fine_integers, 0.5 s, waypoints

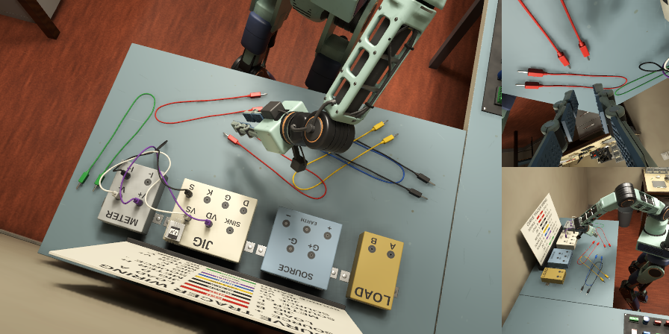R 440 105 915, -2 -66 -75, 98 -15 11, 26. Base. Camera 729 342 1772, -23 -18 -95, -58 81 -1
43961,10517,91530,19499,16095,-6279,2594,0,0,0

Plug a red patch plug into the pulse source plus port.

40838,9616,87610,17332,16749,-8109,2594,3,-2,0
